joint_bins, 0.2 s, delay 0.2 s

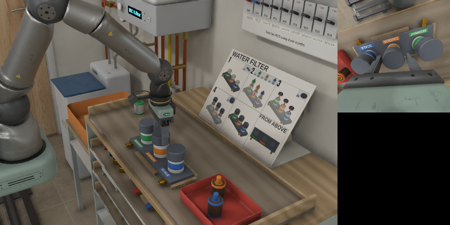R joints 59 27 38 113 -23 47 3, 446 -215 104, 0 0 -100, 18 98 0, 68. Torso joints 524. Camera -64 -1145 752, 44 76 -47, 86 -50 0

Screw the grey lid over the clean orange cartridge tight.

144 138 151 127 110 137 50 157 128
